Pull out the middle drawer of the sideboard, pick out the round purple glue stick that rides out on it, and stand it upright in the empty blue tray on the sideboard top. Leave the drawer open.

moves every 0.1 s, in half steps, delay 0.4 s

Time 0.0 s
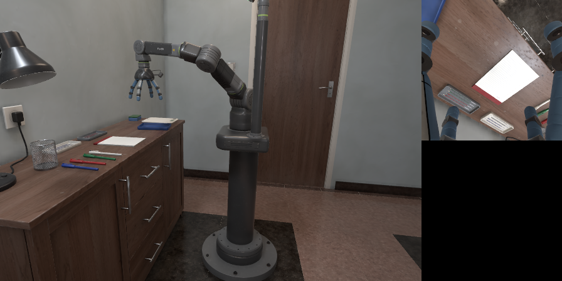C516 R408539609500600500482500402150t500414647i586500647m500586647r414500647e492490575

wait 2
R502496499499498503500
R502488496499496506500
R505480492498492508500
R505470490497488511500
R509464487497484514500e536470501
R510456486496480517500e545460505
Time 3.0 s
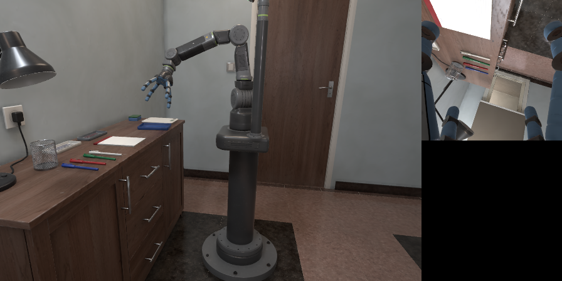C516 R427540592472581448574484435150t500414647i586500647m500586647r414500647e530459622

R573590440494466499500e448526545
R572578445494470499500e451526535
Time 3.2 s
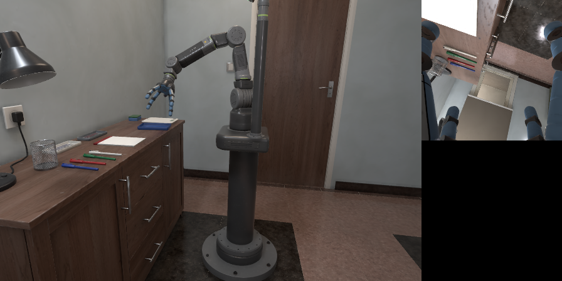C516 R431550586478579443582482445150t500414647i586500647m500586647r414500647e527460629

R569568452495474496500e456524528
R562556459496478498500e461522520
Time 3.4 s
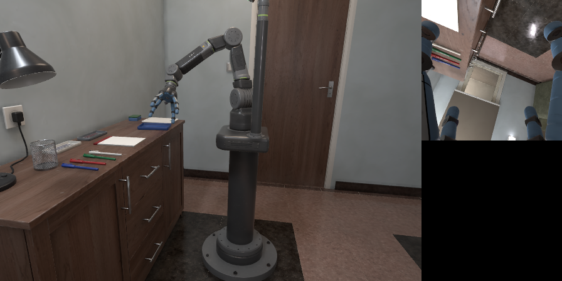C516 R437559581485578439587481455150t500414647i586500647m500586647r414500647e523462634

R551546465496480498500e466518514
R541534474497484499500e473514510
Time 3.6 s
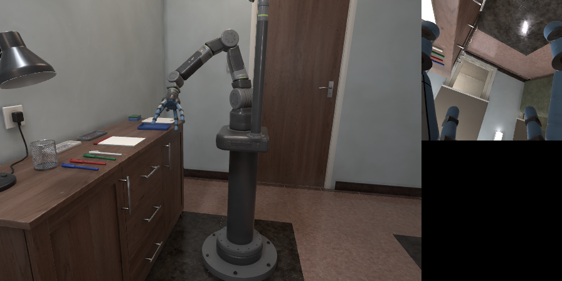C516 R443566575492577437591481464150t500414647i586500647m500586647r414500647e518464639

R529524482e481510507
R518514491500494500500
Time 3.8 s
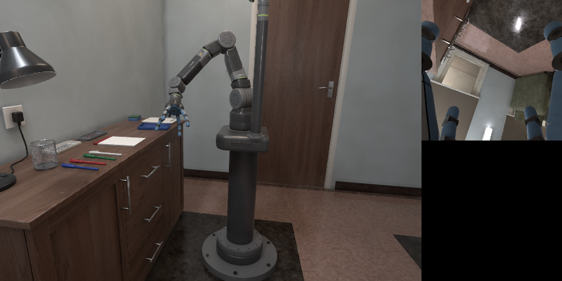C516 R449572571497576435594479472150t500414647i586500647m500586647r414500647e514466641

hold
hold
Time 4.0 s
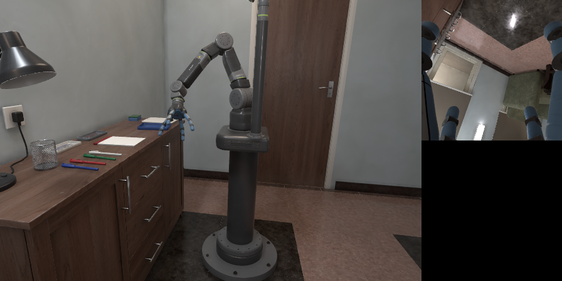C516 R454577568502575434595478478150t500414647i586500647m500586647r414500647e511468643

hold
R501512497505498504500t500503500i498500500m500498500r502500500e495496484
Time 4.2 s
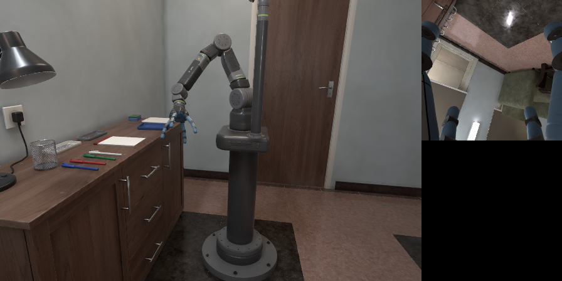C516 R457579566505575434596478482150t500414647i586500647m500586647r414500647e509469643

R501526494511494510500t500508500i492500500m500492500r508500500e491494470
R503544489518490517500t500512500i488500500m500488500r512500500e484494456
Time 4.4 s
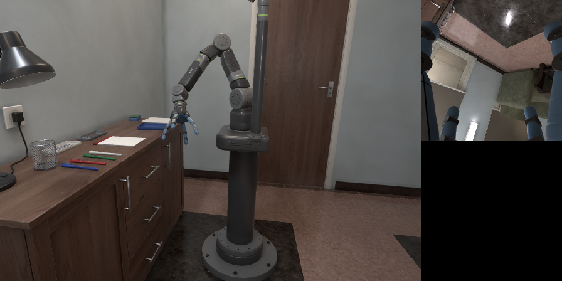C516 R458580565505575434596478483150t500414647i586500647m500586647r414500647e509469644

R501556487523486521500t500510500i489500500m500489500r511500500e479494447
R503568486528484525500t500508499i490500499m500489499r511500499e473496439
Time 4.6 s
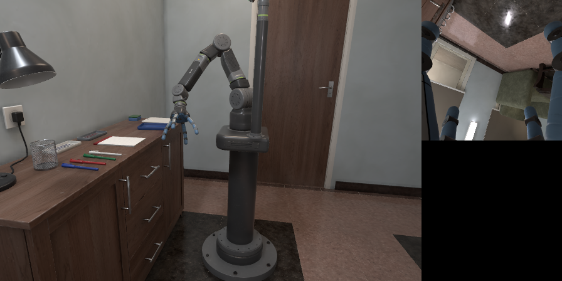C516 R458580565505575434596478483150t500414647i586500647m500586647r414500647e509469644

R501576487530482529500t500506500i489500500m500489500r511500500e470500429
R501582487531482530500t500505500i489500500m500489500r511500500e467504421
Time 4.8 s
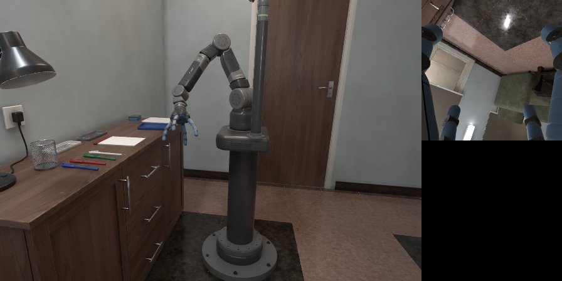C516 R458582565504577436597481484144t500420647i580500647m500580647r420500647e508469642

R499582487532482532500t500506500i488500500m500488500r512500500e466506415
R499584487534482531500t500507500i489500500m500489500r511500500e466512408
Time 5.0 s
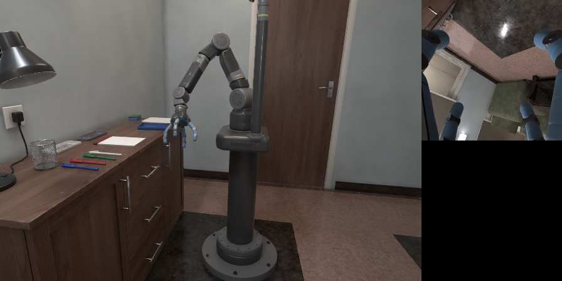C516 R458587564502581441599488487130t500427647i573500647m500573647r427500647e507468638

R499582487534482531500t500508500i489500500m500489500r511500500e468516400
R498584489534482531500t500509500i488500500m500488500r512500500e470522392
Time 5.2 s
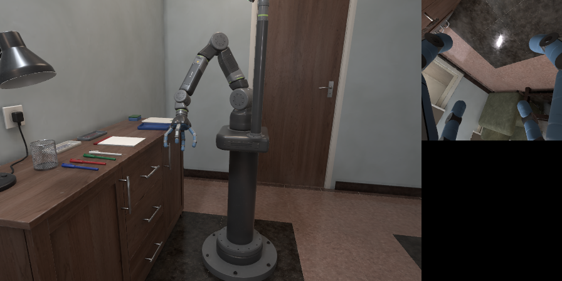C516 R458596563497587450600500493117t500432647i564500647m500564647r436500647e503468630

R496584490534482531500t500509500i488500500m500488500r512500500
R493584493534482531500t500509500i488500500m500488500r512500500
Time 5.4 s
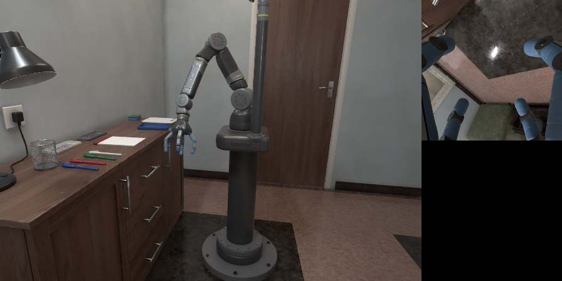C516 R458601562493590456600507497108t500434647i559500647m500559647r441500647e501469626

R493584493534482531500t500509500i488500500m500488500r512500500
R491584494534480531500t500512500i487500500m500487500r513500500
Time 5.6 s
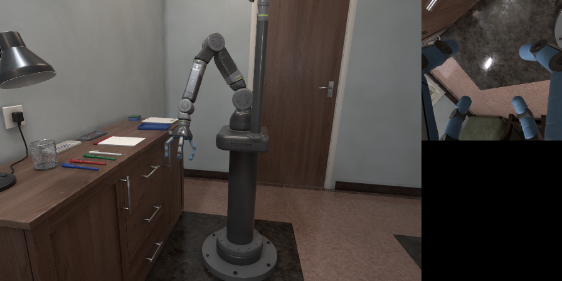C516 R457610561486593466598517505094t500441647i551500647m500551647r449500647e496471615

R491586494534480531500t500512500i489500500m500489500r511500500
R487586494534480531500t500512500i494500500m500494500r506500500
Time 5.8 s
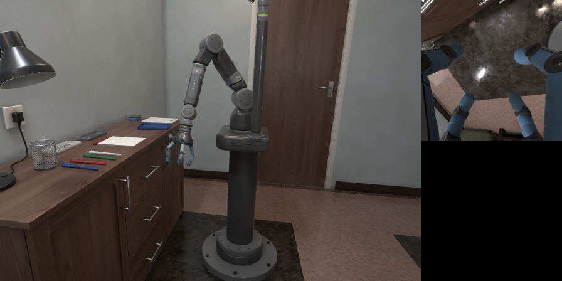C516 R457617561479594474596524512081t500447647i544500647m500544647r456500647e494474605

R488586496532482532500t500512500i496500500m500496500r504500500
R486584497532482532500t500503499i494500498m500494498r506500498
